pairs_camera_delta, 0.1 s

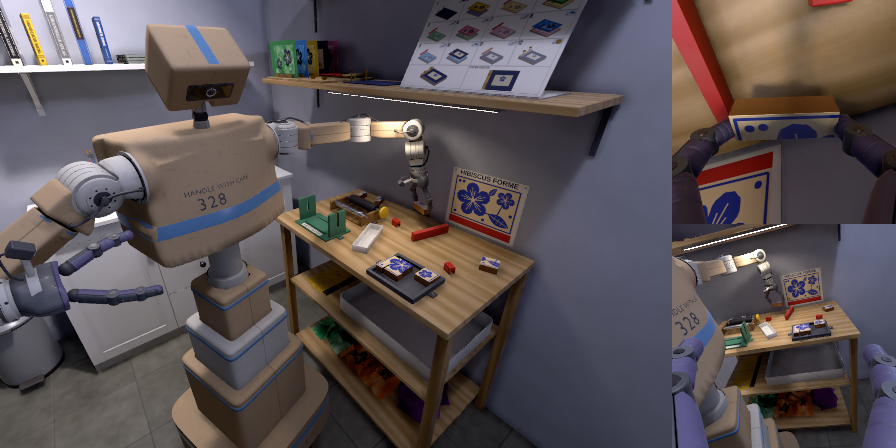R -328 63 530, 73 -26 63, 65 55 -53, 126, tips 0 -74 146, 0 74 147. L 346 -78 1287, 24 82 52, -32 -44 84, 76, tips 0 47 146, 0 -46 146. Base. Camera 634, -1 -89 -46

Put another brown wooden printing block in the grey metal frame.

R: position x=+0 y=+0 z=+0 rotation rx=+0.1 ry=+0.0 rz=+0.1 | L: position x=+0 y=+29 z=-40 rotation rx=+0.2 ry=+18.6 rz=+9.8 grip=-14 thumb thumb_x=+0 thumb_y=-39 thumb_z=-9 index index_x=+0 index_y=+54 index_z=-19 | base forward=+0 left=+0 turn_left=+0.0
